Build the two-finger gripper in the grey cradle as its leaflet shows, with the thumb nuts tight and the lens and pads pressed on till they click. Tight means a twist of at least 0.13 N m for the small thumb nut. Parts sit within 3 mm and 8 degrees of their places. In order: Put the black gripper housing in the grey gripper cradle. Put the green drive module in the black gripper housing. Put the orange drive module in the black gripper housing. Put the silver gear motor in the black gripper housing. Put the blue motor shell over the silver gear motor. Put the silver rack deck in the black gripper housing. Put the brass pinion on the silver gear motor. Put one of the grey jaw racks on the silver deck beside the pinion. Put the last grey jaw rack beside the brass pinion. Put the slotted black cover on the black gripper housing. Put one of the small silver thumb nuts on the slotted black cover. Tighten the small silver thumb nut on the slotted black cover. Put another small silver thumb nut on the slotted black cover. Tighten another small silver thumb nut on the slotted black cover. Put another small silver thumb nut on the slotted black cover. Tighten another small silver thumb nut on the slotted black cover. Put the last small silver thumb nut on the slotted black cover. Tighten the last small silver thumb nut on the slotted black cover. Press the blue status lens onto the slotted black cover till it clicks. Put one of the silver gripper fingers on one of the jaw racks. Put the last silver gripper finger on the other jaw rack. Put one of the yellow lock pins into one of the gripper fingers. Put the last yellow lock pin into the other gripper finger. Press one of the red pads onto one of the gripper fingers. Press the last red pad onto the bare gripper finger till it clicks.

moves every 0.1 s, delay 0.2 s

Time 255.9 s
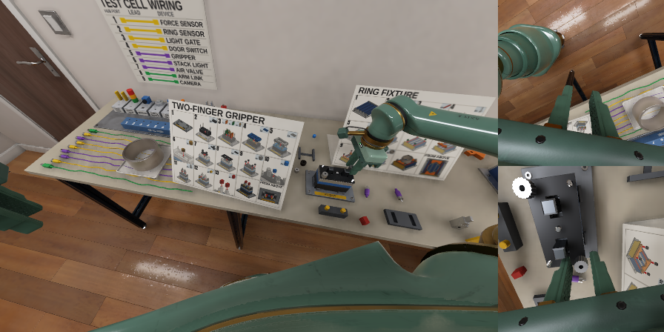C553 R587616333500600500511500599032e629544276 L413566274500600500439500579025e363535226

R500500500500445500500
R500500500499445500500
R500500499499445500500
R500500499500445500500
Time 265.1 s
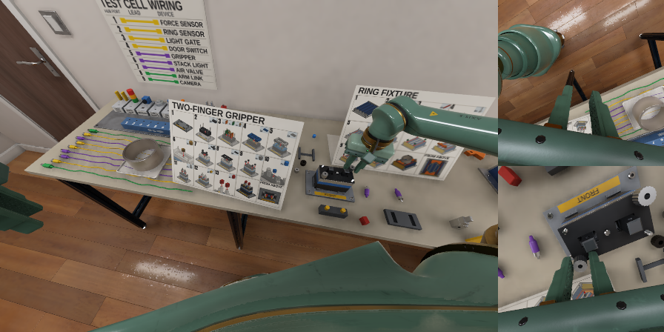C553 R587616333500600500405500530023e630543276 L413567274500600500439500579025e363535226

hold
hold
R500500499500524500490
R500500499500547500500
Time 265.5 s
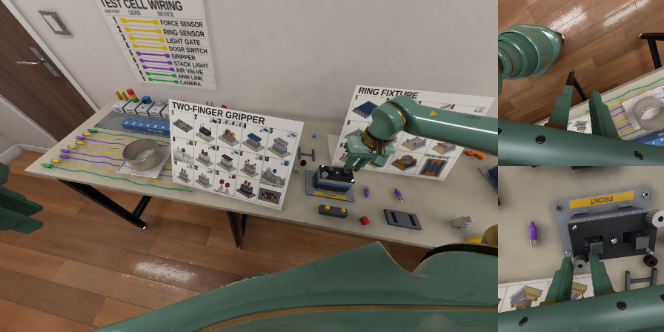C553 R587616333500600500401500512023e629544276 L413567274500600500439500579025e363535226

R500500500500554500500
R499500500500555500500
R499500500501555500500
R499500500501555500495
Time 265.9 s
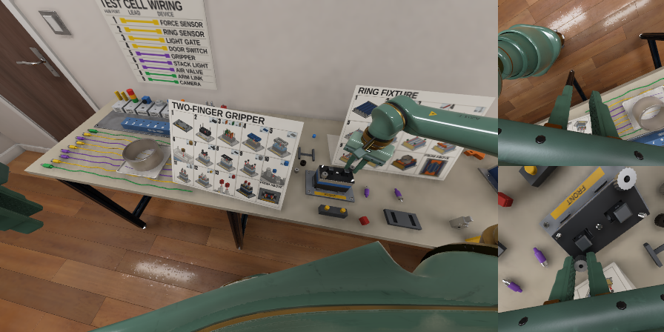C553 R587616333500600500429500570017e629544276 L413566274500600500439500579025e363535226

R500500500501555501500
R500500500501547501514
R500500500500509500506
R500499499500467500500
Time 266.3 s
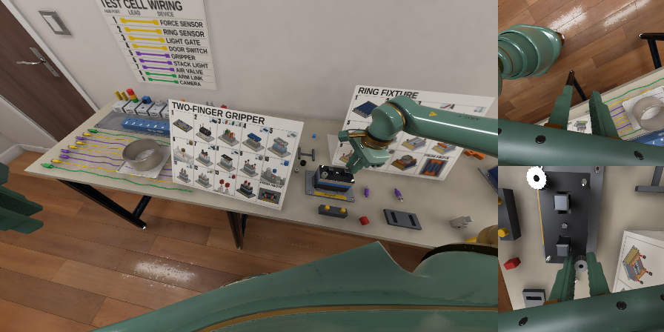C553 R587616333500600500503500600017e629544276 L413567274500600500439500579025e363535226

R500499499500448500500
R500500500500445500500
R500500500500445500500
R500499500500445500500
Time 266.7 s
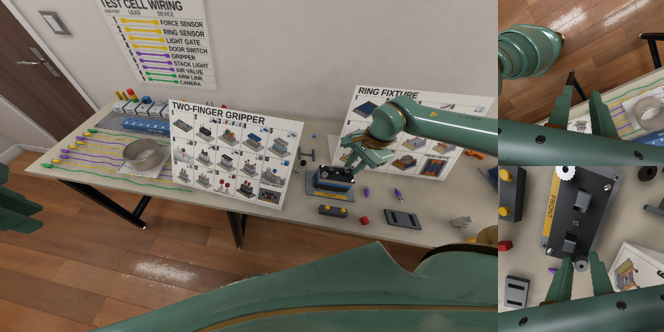C553 R587616333500600500458500591023e630544276 L413566274500600500439500579025e363535226

R500499500500445499500
R500500500499453499490
R500500500499491500500
R499500500500533500500
